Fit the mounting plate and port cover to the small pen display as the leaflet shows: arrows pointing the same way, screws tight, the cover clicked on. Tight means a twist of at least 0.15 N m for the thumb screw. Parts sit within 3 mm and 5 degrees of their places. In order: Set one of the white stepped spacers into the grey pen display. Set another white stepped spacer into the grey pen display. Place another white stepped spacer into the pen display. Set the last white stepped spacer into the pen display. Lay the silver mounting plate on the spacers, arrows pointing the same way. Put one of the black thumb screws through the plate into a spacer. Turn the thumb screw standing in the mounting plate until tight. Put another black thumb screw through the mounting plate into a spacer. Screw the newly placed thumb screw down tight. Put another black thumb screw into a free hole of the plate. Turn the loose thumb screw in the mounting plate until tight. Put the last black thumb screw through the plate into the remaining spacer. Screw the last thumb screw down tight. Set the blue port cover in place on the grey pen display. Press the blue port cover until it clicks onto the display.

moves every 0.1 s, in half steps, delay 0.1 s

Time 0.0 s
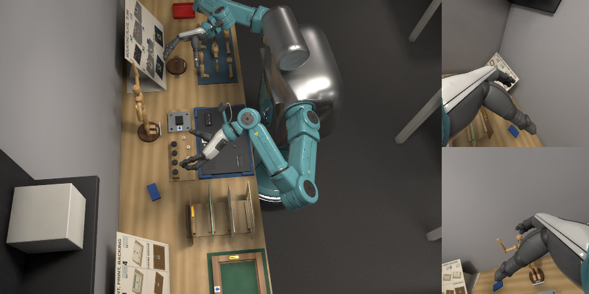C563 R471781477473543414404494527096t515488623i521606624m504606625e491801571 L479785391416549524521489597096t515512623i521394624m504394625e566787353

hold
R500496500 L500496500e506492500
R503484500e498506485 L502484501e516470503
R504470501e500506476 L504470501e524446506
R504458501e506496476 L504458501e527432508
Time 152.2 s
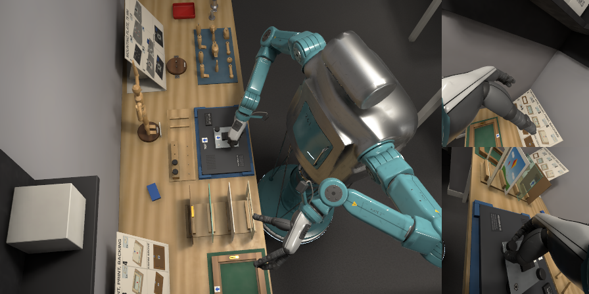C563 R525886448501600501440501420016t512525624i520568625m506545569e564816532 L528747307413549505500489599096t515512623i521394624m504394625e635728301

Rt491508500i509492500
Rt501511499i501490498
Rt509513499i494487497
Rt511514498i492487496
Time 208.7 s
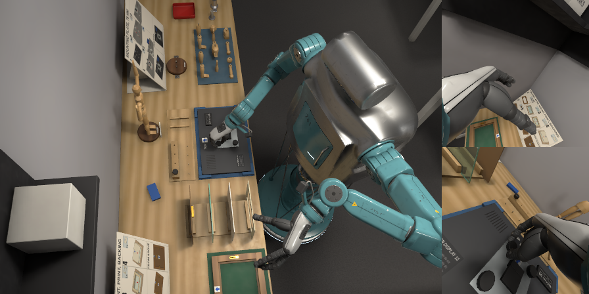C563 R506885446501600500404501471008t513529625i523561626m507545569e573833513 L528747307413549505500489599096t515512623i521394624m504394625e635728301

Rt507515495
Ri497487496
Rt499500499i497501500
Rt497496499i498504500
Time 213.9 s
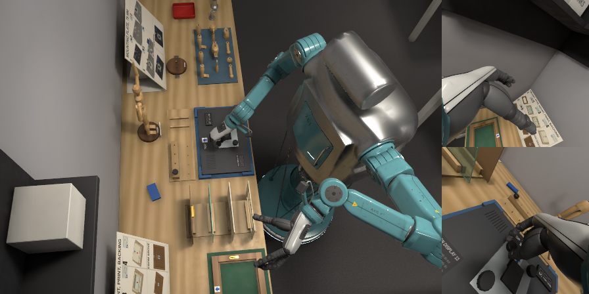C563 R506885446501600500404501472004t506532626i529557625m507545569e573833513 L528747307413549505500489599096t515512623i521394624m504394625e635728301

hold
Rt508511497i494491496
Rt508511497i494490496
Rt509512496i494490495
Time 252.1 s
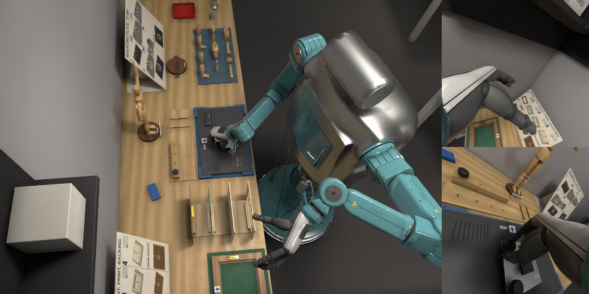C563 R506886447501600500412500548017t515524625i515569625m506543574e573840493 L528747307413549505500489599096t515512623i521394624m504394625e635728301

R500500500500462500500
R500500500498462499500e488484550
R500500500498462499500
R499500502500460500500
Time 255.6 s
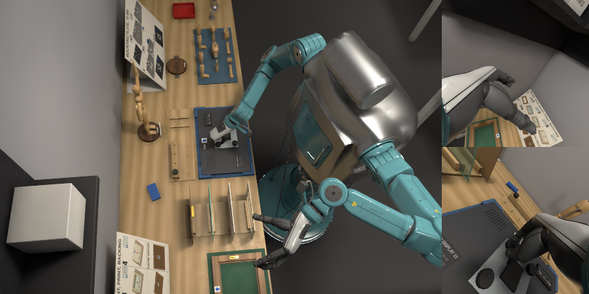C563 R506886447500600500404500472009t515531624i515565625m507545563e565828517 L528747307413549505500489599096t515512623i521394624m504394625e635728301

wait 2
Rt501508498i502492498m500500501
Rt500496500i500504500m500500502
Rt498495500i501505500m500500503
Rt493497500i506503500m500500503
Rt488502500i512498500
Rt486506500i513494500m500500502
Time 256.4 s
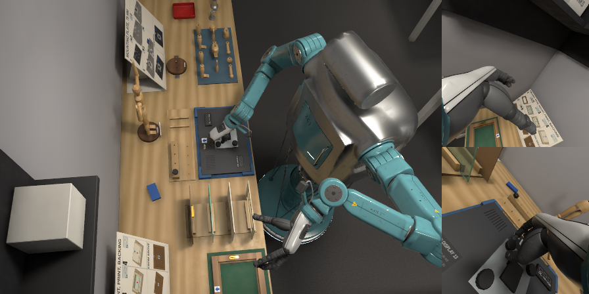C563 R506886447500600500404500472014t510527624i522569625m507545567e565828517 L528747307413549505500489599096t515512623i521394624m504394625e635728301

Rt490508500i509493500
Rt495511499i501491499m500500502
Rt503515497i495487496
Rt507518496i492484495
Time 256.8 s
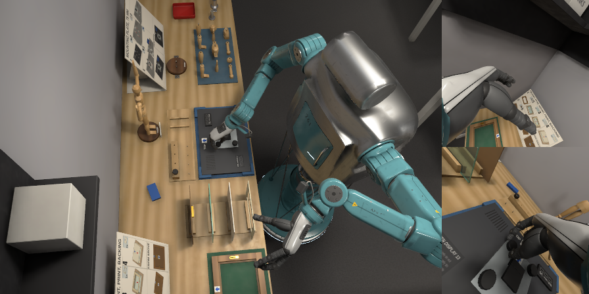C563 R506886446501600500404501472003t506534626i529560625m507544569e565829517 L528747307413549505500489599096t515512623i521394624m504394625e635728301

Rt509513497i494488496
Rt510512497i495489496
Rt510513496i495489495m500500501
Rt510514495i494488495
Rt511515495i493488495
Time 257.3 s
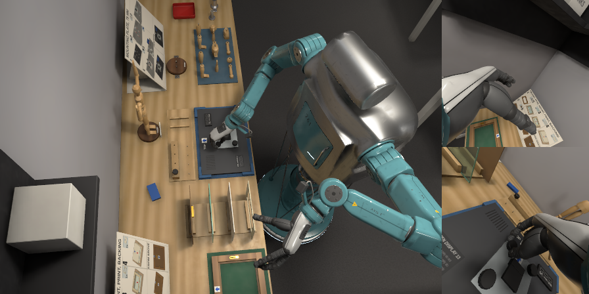C563 R506886446501600500404501471004t507533625i526560625m507544569e565829517 L528747307413549505500489599096t515512623i521394624m504394625e635728301

Rt512515495
Rt513516494i495487495
Rt512517494i496487495
hold
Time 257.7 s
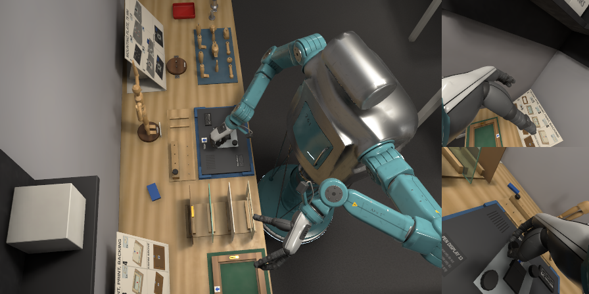C563 R507886445501600499404501471005t513533625i520561625m507545570e565829517 L528747307413549505500489599096t515512623i521394624m504394625e635728301

Rt501513495i499489496
Rt497500499i499499499
Rt494489502i498509501
Rt495488502i498510501
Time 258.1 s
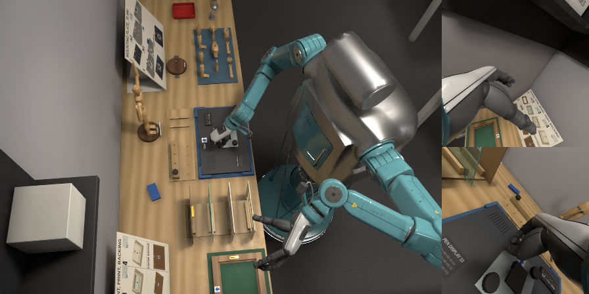C563 R507886444501600499404501471000t521538623i517561624m507545570e565829517 L528747307413549505500489599096t515512623i521394624m504394625e635728301

hold
R499500504500500500500
hold
hold
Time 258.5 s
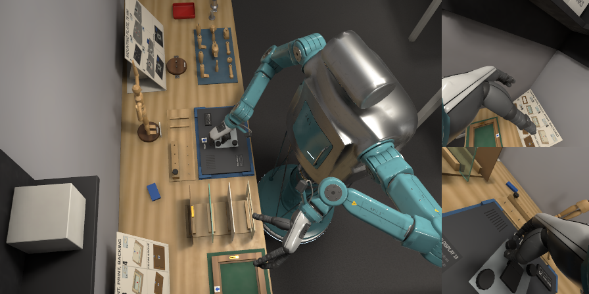C563 R506886447500600500404500471015t516527624i515570625m507545570e565828517 L527747307413549505500489599096t515512623i521394624m504394625e635728301

Ri500499500m500500501
Rt499499500m500500502
hold
Rt499504500i500498500m499499504
Rt500505500i500496500
Rt500505500i500496500
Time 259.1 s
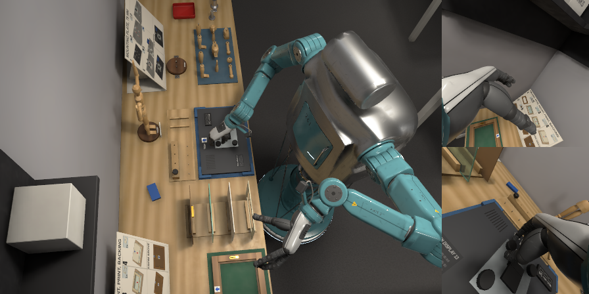C563 R506886447500600500404500471013t515528625i515569625m506544573e565828517 L528747307413549505500489599096t515512623i521394624m504394625e635728301

Rt500500499i500496500
Rt500502500i500499500
Rt501514496i501488497m500500498
Rt503526491i504477491m500500497
Rt504532486i505470487
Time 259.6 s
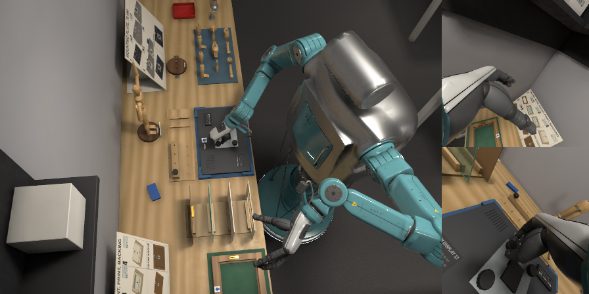C563 R506886447500600500404500471008t515531624i516565625m506543573e565828517 L528747307413549505500489599096t515512623i521394624m504394625e635728301

R498500499500508500500m500500497
R498500499500536500500m500500497e515524468
R498500499500564500500t504531487m500500497
R500500500500578500500m500500497
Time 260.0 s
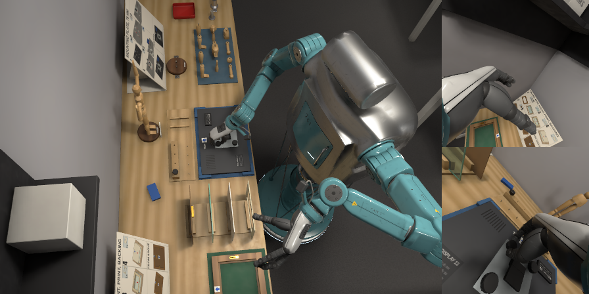C563 R506886446501600500400501494007t511532624i517564625m506543569e568833511 L528747307413549505500489599096t515512623i521394624m504394625e635729301

R499500502500578500500
R500500503503574500500t511531487m501500497
R500498503503564500500t514531487m501500497e508520427
R502498504503544500500
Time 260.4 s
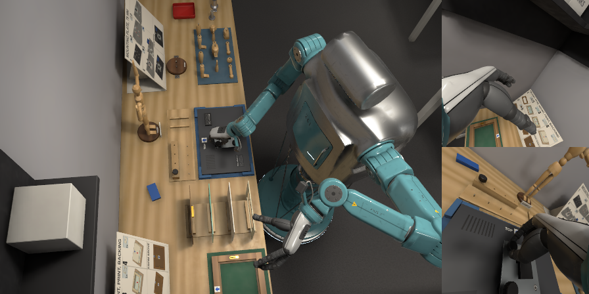C563 R506886446500600499410501544005t505533623i518563625m507543565e573840494 L527747307413549505500489599096t515512623i521394624m504394625e635728301

R503498503503526500500t518531487m500501498
R503498503501518498500
R501498498500518500500t518531486i503474488m500501498
R501498498500518500500
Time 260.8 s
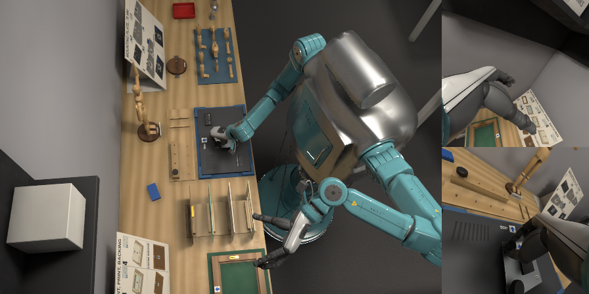C563 R506886447501600500418500558005t507533623i516562624m507544563e573841489 L527747307413549505500489599096t515512623i521394624m504394625e635728301

R501498496500518500500
R497498495500522500500t516530487i504476490
R492498491499526502500
R492498488499518502500t506527488i502475488
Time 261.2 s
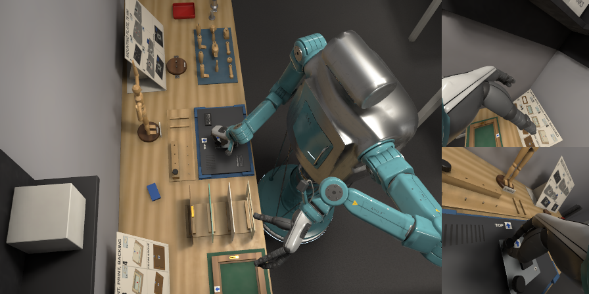C563 R508886449501600501429500571003t514534623i528560624m507545562e574841484 L528747308413549505500489599096t515512623i521394624m504394625e635728301

R489498485i492477489
hold
Rt511526489i501474488
R500500500500500500500
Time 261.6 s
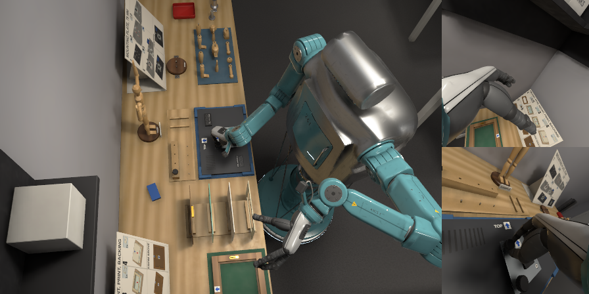C563 R507886447501600501432500573002t507536622i517561624m507545562e573841482 L528747307413549505500489599096t515512623i521394624m504394625e635728301

hold
Rt509526489
hold
Rt508528488i505473487
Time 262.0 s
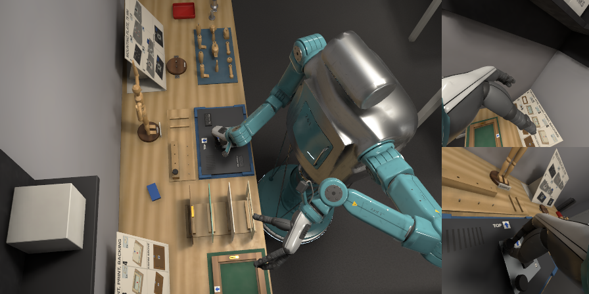C563 R507887449502600502433500574000t509545620i517556622m507545562e574841483 L528747307413549505500489599096t515512623i521394624m504394625e635728301

Rt504507498i502489496
Rt500488504i499503501
Rt500485505i499506502
Rt501485504i500506501
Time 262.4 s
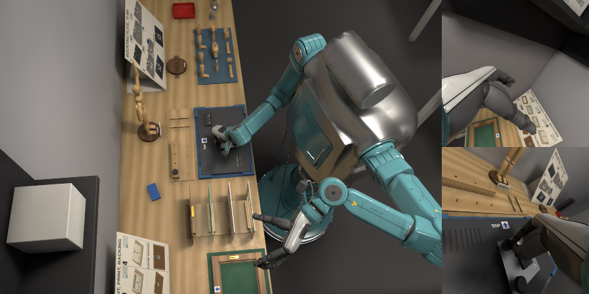C563 R507886449501600502432500574000t507544619i516558624m507545562e574841483 L528747307413549505500489599096t515512623i521394624m504394625e635728301

Rt502488503i500505501
Rt503493501
Rt503494501i500504500
hold
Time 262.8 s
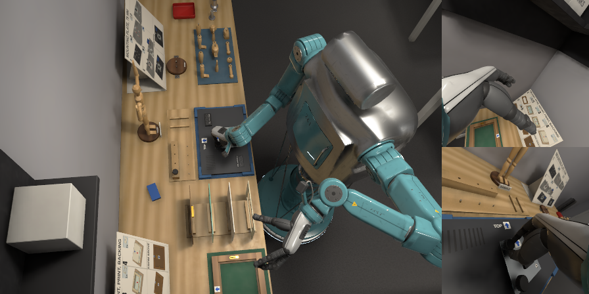C563 R507886448501600501432500573008t508531622i516564624m507545562e574841482 L528747307413549505500489599096t515512623i521394624m504394625e635728301

Rt502496500
Rt501499500i500499499
R498500499500496500500i500497500m500500501
R497498497499490502500t502498501i499500501m500499506
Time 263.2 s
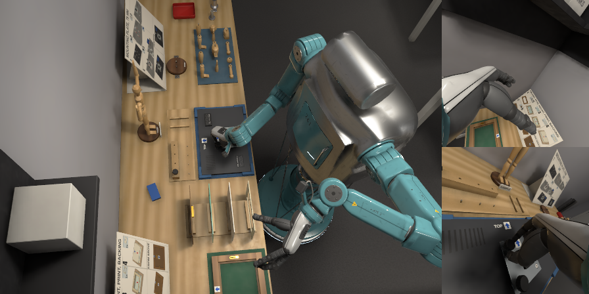C563 R506886447501600501431500572011t510528623i516564624m507545562e573841482 L528747307413549505500489599096t515512623i521394624m504394625e635728301

R498496496497480500500t503497501i499503501
R500498497497470500500m499500506
R498500499500464500500t502499501m499500505
R499502502500462500500t502499501m500500505
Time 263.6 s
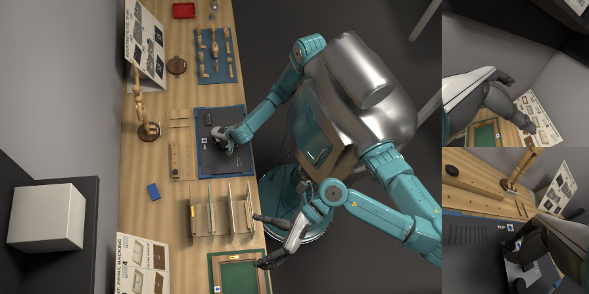C563 R506886447501600500418500558015t513526624i515568625m506544570e574841488 L528747307413549505500489599096t515512623i521394624m504394625e635728301

R499500502500462500500i500501501
R500500500500460500500m500500502
R500500500500460500500m500500502
R500500500498462499500e488484550
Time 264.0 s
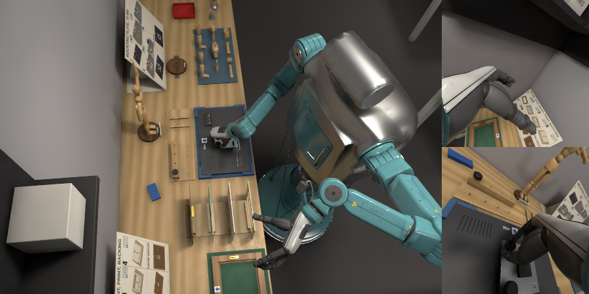C563 R506886447500600501405500533016t514525624i515569626m507543573e573839498 L528747307413549505500489599096t515512623i521394624m504394625e635728301

R500500500498462499500
R500500500497460500500
R500500500499460502500
R500500500500462500500
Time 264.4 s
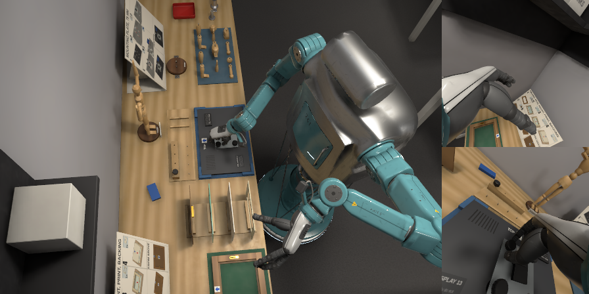C563 R506886447500600500400500505016t514525624i515569626m507543574e571835508 L528747307413549505500489599096t515512623i521394624m504394625e635728301

R500500500500462500500
R499500502498462499500
R499500502498466499500
R499498502500474500500
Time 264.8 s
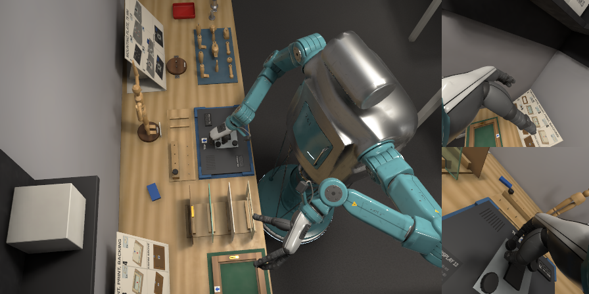C563 R506886447501600500402501478016t514525624i515569626m507543574e567830515 L528747307413549505500489599096t515512623i521394624m504394625e635728301

R500500500500484500500
hold
R500500500
hold
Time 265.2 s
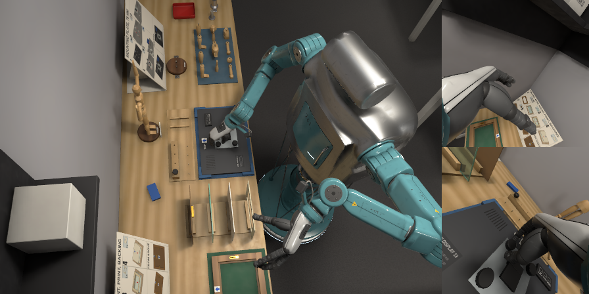C563 R506886447501600500404501471016t514525624i515569626m507543574e566829517 L528747307413549505500489599096t515512623i521394624m504394625e635728301

hold
Rt501503500i500496500
Rt501506500i500493500
Ri500493500
Rt500505500i500498499
Rt500502499i501494498
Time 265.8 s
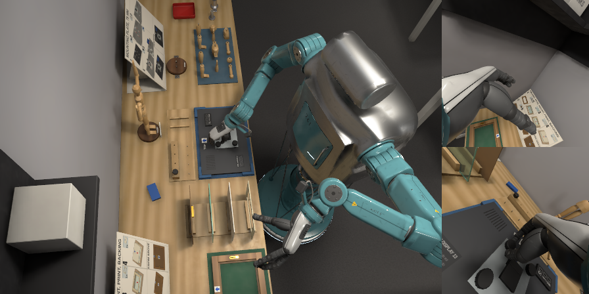C563 R506886447501600500404501471010t515530624i515565626m507543574e566829517 L528747307413549505500489599096t515512623i521394624m504394625e635728301

Rt501507498i502488497m500500498
Rt501513496i503482495m500500497
Rt501515495i503481494m500500497
Rm500500497
Rm500500497
Rt501514496m500500497
Rm500500497
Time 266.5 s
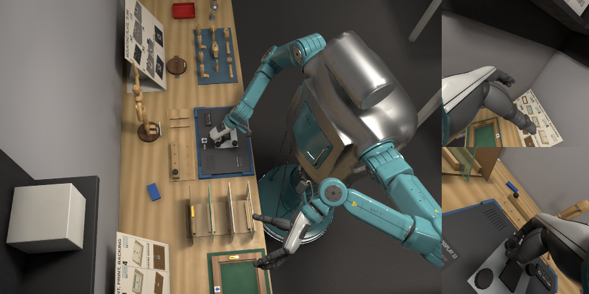C563 R506886447500600500404501472008t515531624i516564626m507544569e566829517 L527747307413549505500489599096t515512623i521394624m504394625e635728301

hold
Rm500500497
hold
Rm500500497
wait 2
Rm500501498
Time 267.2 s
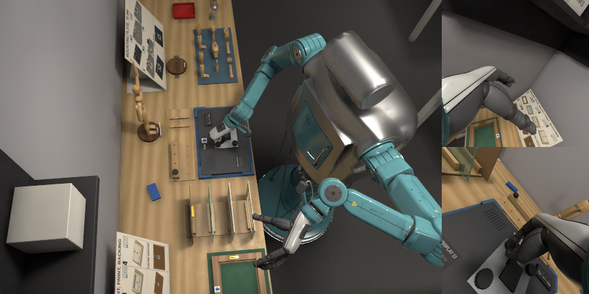C563 R506886447500600500404501472009t515530624i516564626m507545563e566829517 L527747307413549505500489599096t515512623i521394624m504394625e635728301

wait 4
Rt501510497i501490497m500500501
Rt500497500i500503500m500500502
Rt499495500i502505500m500500503
Rt494497500i506503500
Rt488501500i511498500m500500502
